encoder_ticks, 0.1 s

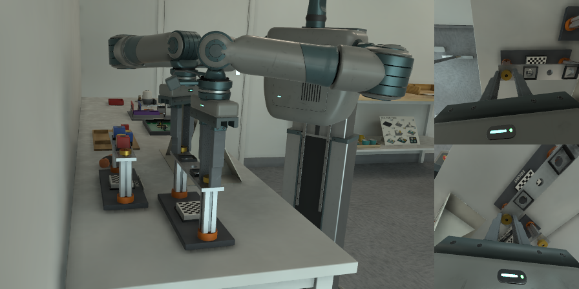R joints 88 32 -83 110 -90 96 -9, 561 -121 149, 0 0 -100, 100 -7 0, 29. L joints 90 17 -84 73 -92 95 27, 710 78 149, 0 0 -100, -48 -88 0, 37. Torso joints 688. Base. Camera 1401 563 427, -80 -55 -24, -57 82 5
3054,2416,1098,3297,1029,3135,1949,29,3066,2247,1087,2883,999,3129,2354,37,688,0,0,2048

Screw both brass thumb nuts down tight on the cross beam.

3051,2417,1103,3297,1029,3140,1611,44,3064,2246,1093,2881,997,3134,2775,44,688,0,0,2048
